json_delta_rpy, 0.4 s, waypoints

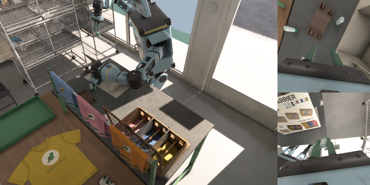R 396 -284 364, 22 16 -96, 58 -82 0, 21. L 504 225 159, 15 -15 -98, -73 -68 0, 46. Base. Camera 515 1390 1242, -20 -67 -72, -96 29 0

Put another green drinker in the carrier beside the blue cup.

{"right": {"position": {"x": -0.1, "y": 0.0, "z": 0.1}, "grip": 0.15}, "left": {"position": {"x": 50.0, "y": -113.3, "z": -34.8}, "rotation": {"roll": 0.0, "pitch": -0.1, "yaw": -10.8}}, "base": {"forward": 0.0, "left": -0.1, "turn_left": 0.0}}
